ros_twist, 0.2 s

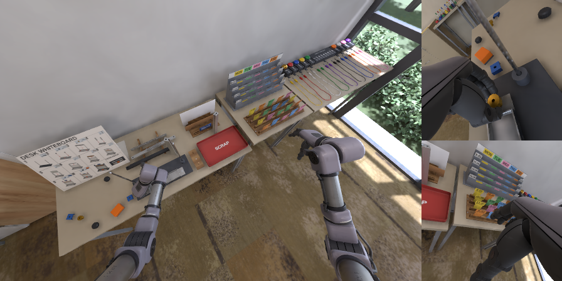R 500 -400 351, 0 0 -100, 100 0 0, 96, tips 15 -12 123, 26 105 124, 5 106 125, -16 106 122, -40 102 103. L 349 406 46, 1 0 -100, 64 -77 1, 24, tips 15 -27 124, 22 -66 125, 5 -66 125, -11 -40 65, -27 -38 58. Base. Head 0 63. Camera 223 0 950, 45 0 -89, 0 -100 0

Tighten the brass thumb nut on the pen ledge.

right_twist: {linear: {x: 0.000, y: 0.000, z: 0.000}, angular: {x: 0.00, y: 0.00, z: 0.00}}
right_gripper: {position: 0.096}
right_thumb: {thumb_x: 0.000, thumb_y: 0.000, thumb_z: 0.000}
right_index: {index_x: 0.000, index_y: 0.000, index_z: 0.000}
right_middle: {middle_x: 0.000, middle_y: 0.000, middle_z: 0.000}
right_ring: {ring_x: 0.000, ring_y: 0.000, ring_z: 0.000}
right_little: {little_x: 0.000, little_y: 0.000, little_z: 0.000}
left_twist: {linear: {x: -0.002, y: -0.001, z: 0.001}, angular: {x: 0.02, y: 0.00, z: 1.98}}
left_gripper: {position: 0.018}
left_thumb: {thumb_x: 0.000, thumb_y: -0.007, thumb_z: 0.000}
left_index: {index_x: 0.000, index_y: 0.000, index_z: 0.000}
left_middle: {middle_x: 0.000, middle_y: 0.000, middle_z: 0.000}
left_ring: {ring_x: 0.000, ring_y: 0.000, ring_z: 0.000}
left_little: {little_x: 0.000, little_y: 0.000, little_z: 0.000}
cmd_vel: {linear: {x: 0.000, y: 0.000}, angular: {z: 0.00}}
head: {pan: 0.00, tilt: 0.00}
